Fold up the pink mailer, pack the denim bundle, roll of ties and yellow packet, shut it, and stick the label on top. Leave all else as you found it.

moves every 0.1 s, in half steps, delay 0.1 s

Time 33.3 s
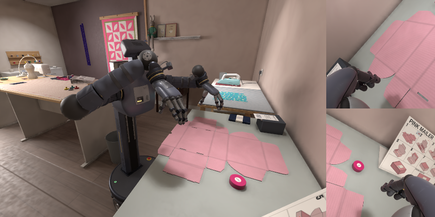C521 R510554376500600500574500433096t515488623i521606624m504606625r487607622l472604602e423544372 L570576457500600500426500568096t515512623i521394624m504394625r487393622l472396602e576560544

hold
R500496500 L500496500
R500486500e500486500 L500486500e500486500
R500474500e500472500 L500474500e500472500
R499462502e500462500 L500462500e500462500
R499452502e502456501 L499452502e501458498
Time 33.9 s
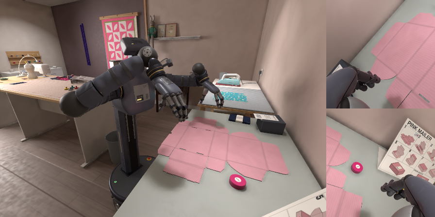C521 R510551376500600500574500433096t515488623i521606624m504606625r487607622l472604602e423541372 L571572457500600500426500568096t515512623i521394624m504394625r487393622l472396602e576557544

R500448500e504454501 L500448500e501456496
R500456500e502460501 L500456500e501460498
R500464500e500466500 L498464499e500464500
R500466500e500466500 L498466499e500466500
R500466500e500466500 L500466500e500466500
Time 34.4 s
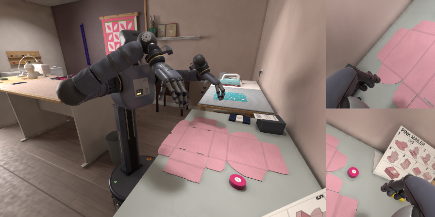C521 R510539376500600500574500433096t515488623i521606624m504606625r487607622l472604602e423530372 L570560457500600500426500568096t515512623i521394624m504394625r487393622l472396602e577546544

R500468500e498468499 L500468500e499468502
R500464500e498464499 L499464502e499464502
R498460499e498460499 L499460502e499460502
R498456499e500456500 L500456500e500456500
R499456502e500456500 L500456500e500456500
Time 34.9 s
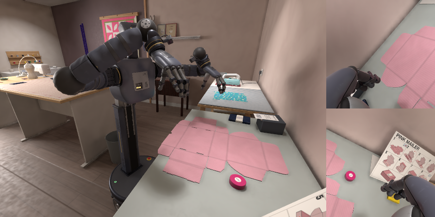C521 R510529376500600500574500433096t515488623i521606624m504606625r487607622l472604602e423520372 L570550457500600500426500568096t515512623i521394624m504394625r487393622l472396602e576536544

R500456500e500456500 L500456500e500456500
R500458500e500458500 L500458500e500458500
R500460500e500460500 L500460500e500460500
R500464500e498462499 L500464500e499462502
R500472500e496466499 L500472500e499464504
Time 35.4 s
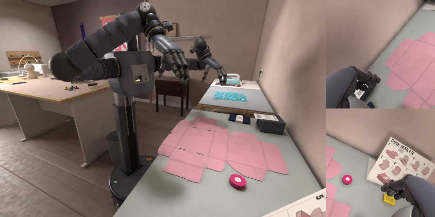C521 R510518376500600500574500433096t515488623i521606624m504606625r487607622l472604602e423509372 L571539457500600500426500568096t515512623i521394624m504394625r487393622l472396602e576525544

R500486500e496482499 L500486500
hold
L500500500
hold
hold
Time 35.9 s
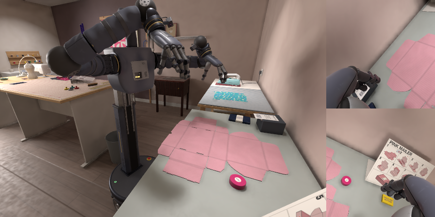C521 R510515376500600500574500433096t515488623i521606624m504606625r487607622l472604602e423505372 L571537457500600500426500568096t515512623i521394624m504394625r487393622l472396602e576520544

hold
B500500498
B500500492
B500500484
B500500475
R496500499 B500500468
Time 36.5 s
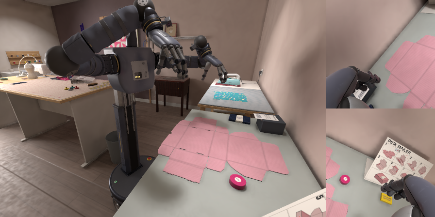C521 R506515374500600499572500430096t515488623i521606624m504606625r487607622l472604602e417505373 L569537453500600500428500570096t515512623i521394624m504394625r487393622l472396602e578520539

L497498497 B500500461
R496498499 B500500454
B500500447
B500500441
L498500499 B500500435
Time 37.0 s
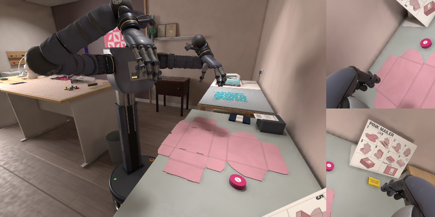C521 R486515366500600500561500421096t515488623i521606624m504606625r487607622l472604602e400504378 L560536435500600500439500579096t515512623i521394624m504394625r487393622l472396602e581520520

R497500501 B500500430
R497500501 B500500426
B500500423
B500500420
B500500417
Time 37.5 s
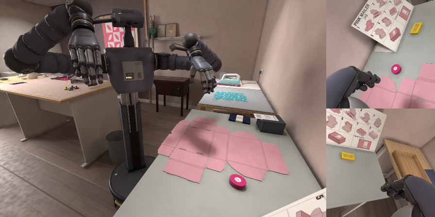C521 R448515360500600500539500408096t515488623i521606624m504606625r487607622l472604602e367505393 L537537408500600500462500592096t515512623i521394624m504394625r487393622l472396602e580520484

R497500501 B500500415
L497498501 B500500414
B500500414
B500500415
B500500417
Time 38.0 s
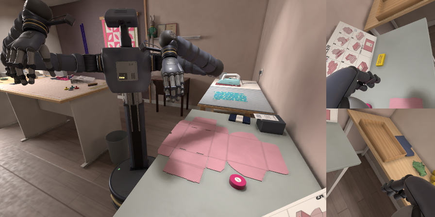C521 R402515366500600500508500400096t515488623i521606624m504606625r487607622l472604602e336505423 L502537383500600500492500600096t515512623i521394624m504394625r487393622l472396602e566520443

B500500420
B500500423
B500500426
B500500430
R502498501 L502500501 B500500436
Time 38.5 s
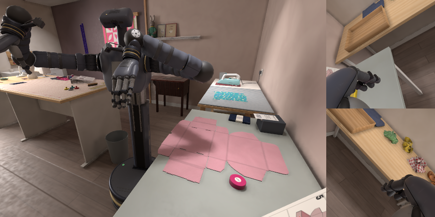C521 R363515384500600500479500402096t515488623i521606624m504606625r487607622l472604602e316505457 L463536372500600500521500598096t515512623i521394624m504394625r487393622l472396602e542520410

B500500442
R503498499 B500500448
B500500454
B500500461
B500500469
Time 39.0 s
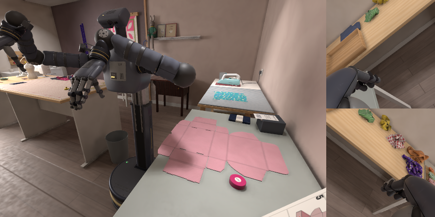C521 R339515404500600500459500409096t515488623i521606624m504606625r487607622l472604602e308505485 L435536371500600500541500591096t515512623i521394624m504394625r487393622l472396602e520520392

R503500499 L503500499 B500500477
B500500485
R505500498 L504500499 B500500492
B505500498
B517500500
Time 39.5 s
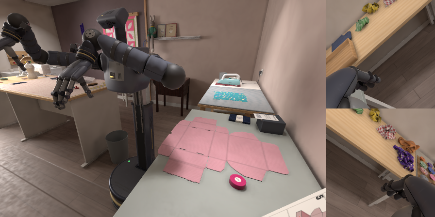C521 R331515412500600500452500412096t515488623i521606624m504606625r487607622l472604602e307505495 L424537372500600500548500588096t515512623i521394624m504394625r487393622l472396602e511520386

B533500501
B546500501
R490508486 B555500501
B558500501
B557500501
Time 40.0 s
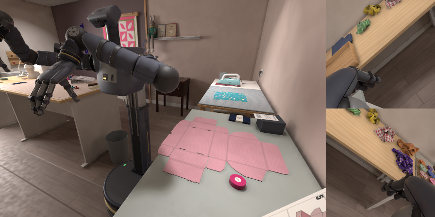C521 R323515396499600500452500412096t515488623i521606624m504606625r487607622l472604602e298505479 L416537356500600500548500588096t515512623i521394624m504394625r487393622l472396602e502520371

B550500500
B538500500
B523500500
hold
B501500504
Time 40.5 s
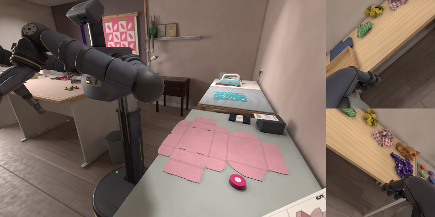C521 R311516374500600501452501412096t515488623i521606624m504606625r487607622l472604602e287504458 L404537334500600501548499588096t515512623i521394624m504394625r487393622l472396602e491520350

B499500510
B500500518
B500500524
R501502492 L500504494 B500500531
L503500499 B500500537
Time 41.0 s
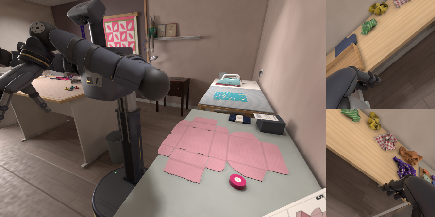C521 R316515370500600500456500410096t515488623i521606624m504606625r487607622l472604602e288504452 L411536335500600500544500590096t515512623i521394624m504394625r487393622l472396602e496520353

B500500543
R503498503 B500500548
L503500499 B500500554
B500500559
B500500563
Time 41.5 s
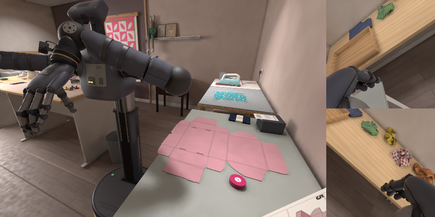C521 R334515354500600500471500404096t515488623i521606624m504606625r487607622l472604602e293504430 L434536334500600500529500596096t515512623i521394624m504394625r487393622l472396602e515520367

B500500567
R504498501 L503498503 B500500572
B500500576
B500500579
B500500581
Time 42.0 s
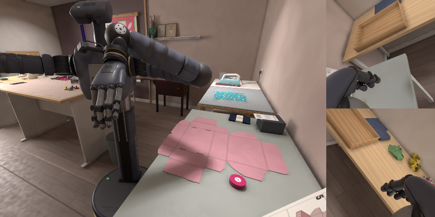C521 R371515333500600500500500400096t515488623i521606624m504606625r487607622l472604602e312504391 L472536343500600500501500600096t515512623i521394624m504394625r487393622l472396602e543520401

B500500583
B500500585
B500500587
B500500587
B500500587
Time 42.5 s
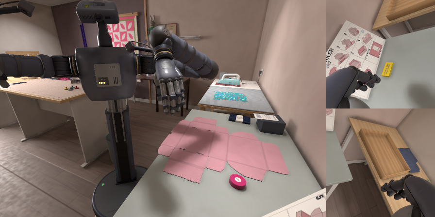C521 R416515324500600500530500405096t515488623i521606624m504606625r487607622l472604602e342504361 L509536364500600500470500595096t515512623i521394624m504394625r487393622l472396602e558520441

B500500587
L499500502 B500500586
B500500584
B500500582
B500500580
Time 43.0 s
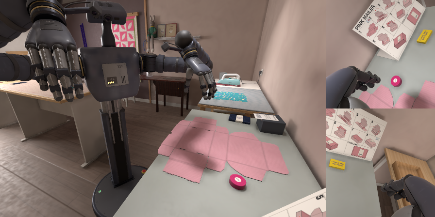C521 R458515328500600500556500417096t515488623i521606624m504606625r487607622l472604602e372504344 L536537393500600500444500583096t515512623i521394624m504394625r487393622l472396602e561520476

B500500578
B500500574
B500500570
B500500565
R498500499 B500500561
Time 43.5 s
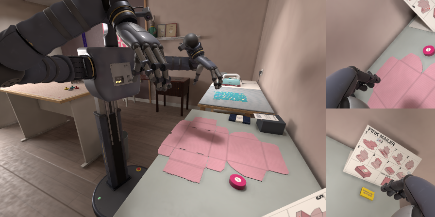C521 R496515343500600500577500436096t515488623i521606624m504606625r487607622l472604602e410504335 L553537427500600500423500564096t515512623i521394624m504394625r487393622l472396602e554520515

L499500497 B500500556
B500500551
R498500499 B500500545
L498498499 B500500539
B500500532
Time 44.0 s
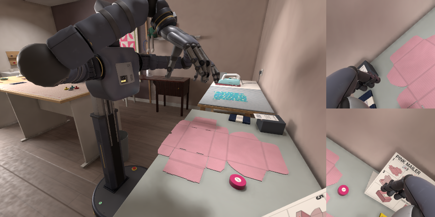C521 R520515360500600499588500453096t515488623i521606624m504606625r487607622l472604602e437504335 L559537454500600500412500547096t515512623i521394624m504394625r487393622l472396602e543520540

L499498497 B500500526
R499500497 L499500497 B500500520
B500500514
R497500497 L499500497 B500500507
hold
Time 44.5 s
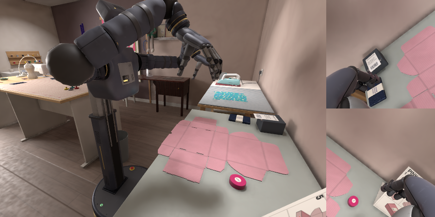C521 R530515370500600499592500461096t515488623i521606624m504606625r487607622l472604602e450504336 L560537466500600500408500539096t515512623i521394624m504394625r487393622l472396602e536520551

hold
hold
hold
hold
hold
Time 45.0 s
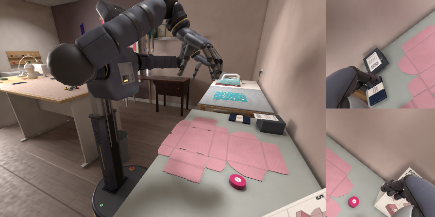C521 R530515370500600500592500462096t515488623i521606624m504606625r487607622l472604602e450505336 L560536466500600500408500539096t515512623i521394624m504394625r487393622l472396602e536520551

R499500502502500501500
R499502504506502502500
R499506508510502501500
R499508515514504503500
R498512518521506505500
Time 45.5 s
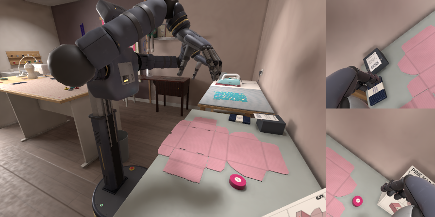C521 R530516371499600505592503461096t515488623i521606624m504606625r487607622l472604602e450505336 L560536466500600500408500539096t515512623i521394624m504394625r487393622l472396602e536520550

R497512522527506507500
R495514528531508509500
R493512532535510510500
R492512535540512514500e508528501
R491510539545514516500e509532503
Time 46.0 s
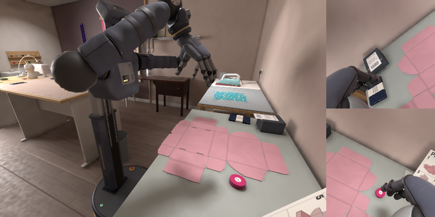C521 R528519379493594532588521457096t515488623i521606624m504606625r487607622l472604602e451508336 L560536466500600500408500539096t515512623i521394624m504394625r487393622l472396602e536520550

R488508540550514520500e508532503 Le500502500
R486502540553516525500e508532503
R486494542556516528500e506528502
R481492542559516531500e507540505
R481482538562518536500e505540504
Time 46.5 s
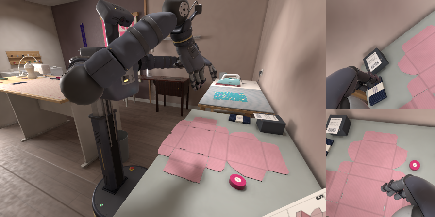C521 R524519392483566573573559465096t515488623i521606624m504606625r487607622l472604602e453517337 L560537466500600500408500539096t515512623i521394624m504394625r487393622l472396602e536521550

R481476531564518541500e504542506
R479468523566516546500e504548508
R478460514569512551500e503550510
R478456503570508556500e499548508
R477450488569506558500e495550509
